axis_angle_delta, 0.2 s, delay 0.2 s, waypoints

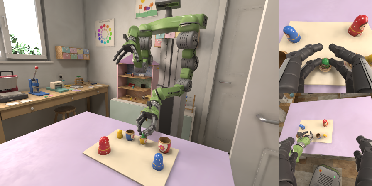R 441 -24 428, 56 34 -75, 36 -92 -14, 126, tips 18 -74 147, 18 74 147, -18 74 147, -18 -74 147. L 549 237 78, 77 21 -60, 25 -97 -1, 12, tips 18 14 146, 18 -14 146, -18 -15 147, -18 15 147. Base. Camera 1012 628 426, -71 -66 -24, -68 73 4

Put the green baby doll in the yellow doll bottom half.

right position: 0.0 0.0 0.0; rotation: -0.88 0.48 0.01 0.4
left position: -0.1 0.0 -0.6; rotation: -0.62 -0.79 0.02 0.5; gripper: 1.2; thumb: 0.0 0.0 0.1; index: 0.0 0.0 0.1; middle: 0.0 0.6 -0.2; ring: 0.0 -0.7 -0.2
base: 0.0 0.1 0.0
